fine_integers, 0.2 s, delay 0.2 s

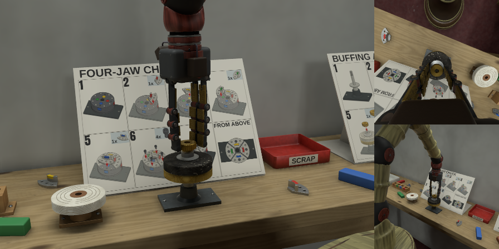R 589 -80 139, 0 0 -100, -9 100 0, 43. Camera -79 350 381, 81 -52 -26, -55 -84 -3
58893,-8047,13858,1359,-31351,-62,4303

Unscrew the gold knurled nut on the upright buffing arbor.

58883,-8060,13798,951,-31358,-63,2409
